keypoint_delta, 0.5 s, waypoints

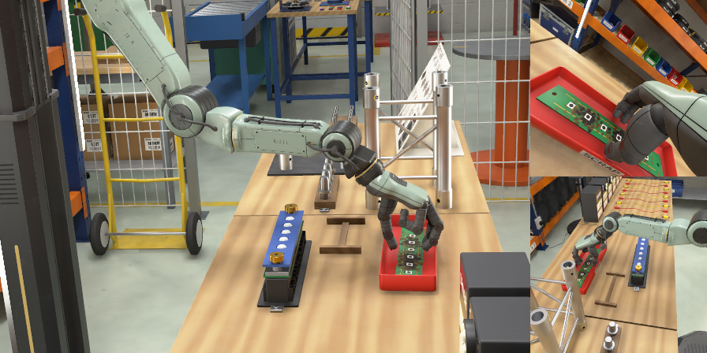R 264 698 1725, 5 100 -3, 98 -5 -19, 49, tips 19 21 149, 31 90 150, 8 90 150, -13 52 67. Camera 736, -2 30 95, 100 6 0

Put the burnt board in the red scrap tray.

R498445500492501502508501499t500496500i500504500m500506500r500499506
